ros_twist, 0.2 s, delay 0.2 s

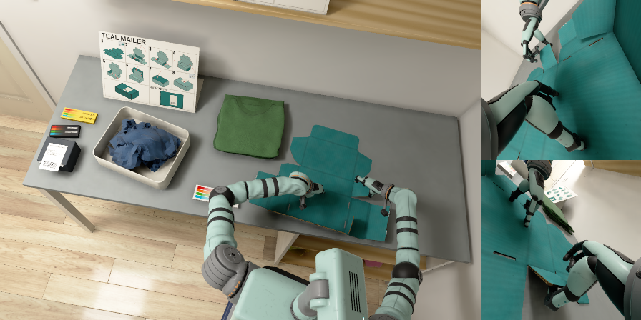R 635 -128 38, 12 26 -96, 39 87 29, 32, tips 13 9 91, 13 69 91, 5 37 63. L 530 42 10, 0 1 -100, -67 75 1, 62, tips 13 11 102, 13 -91 103, 5 -37 62. Base. Camera -124 168 1496, 41 13 -90, 39 -92 5

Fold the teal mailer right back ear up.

right_twist: {linear: {x: -0.013, y: 0.107, z: 0.040}, angular: {x: 0.00, y: 0.00, z: 0.00}}
right_gripper: {position: 0.032}
right_thumb: {thumb_x: 0.000, thumb_y: 0.000, thumb_z: 0.000}
right_index: {index_x: 0.000, index_y: 0.000, index_z: 0.000}
right_middle: {middle_x: 0.000, middle_y: 0.000, middle_z: 0.000}
left_twist: {linear: {x: 0.000, y: 0.000, z: 0.000}, angular: {x: 0.00, y: 0.00, z: 0.00}}
left_gripper: {position: 0.047}
left_thumb: {thumb_x: 0.000, thumb_y: 0.000, thumb_z: 0.000}
left_index: {index_x: 0.000, index_y: 0.000, index_z: 0.000}
left_middle: {middle_x: 0.000, middle_y: 0.000, middle_z: 0.000}
cmd_vel: {linear: {x: 0.000, y: 0.000}, angular: {z: 0.00}}
